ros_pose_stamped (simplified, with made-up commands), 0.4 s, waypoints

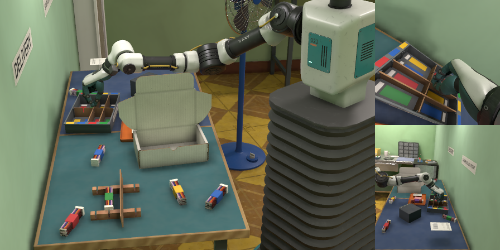R 501 -666 54, 6 -5 -100, 78 -62 7, 0, tips 15 42 124, 23 48 125, 7 50 125, -10 43 56, -22 42 51. Base. Camera 1311 976 881, -54 -71 -46, -80 61 -1
pose: {position: {x: 0.5012, y: -0.6663, z: 0.0540}, orientation: {x: 0.901, y: 0.432, z: 0.017, w: 0.033}}
gripper: {position: 0.0000}
thumb: {thumb_x: 0.0147, thumb_y: 0.0424, thumb_z: 0.1237}
index: {index_x: 0.0234, index_y: 0.0482, index_z: 0.1245}
middle: {middle_x: 0.0068, middle_y: 0.0497, middle_z: 0.1251}
ring: {ring_x: -0.0098, ring_y: 0.0425, ring_z: 0.0564}
little: {little_x: -0.0219, little_y: 0.0415, little_z: 0.0511}
base: {forward: 0.0000, left: 0.0000, turn_left: 0.000}

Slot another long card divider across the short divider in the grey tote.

pose: {position: {x: 0.5017, y: -0.6637, z: 0.0605}, orientation: {x: 0.902, y: 0.432, z: 0.011, w: 0.025}}
thumb: {thumb_x: 0.0152, thumb_y: 0.0389, thumb_z: 0.1232}
index: {index_x: 0.0234, index_y: 0.0550, index_z: 0.1246}
middle: {middle_x: 0.0067, middle_y: 0.0563, middle_z: 0.1245}
ring: {ring_x: -0.0098, ring_y: 0.0415, ring_z: 0.0604}
little: {little_x: -0.0214, little_y: 0.0400, little_z: 0.0546}
base: {forward: 0.0001, left: 0.0001, turn_left: 0.000}
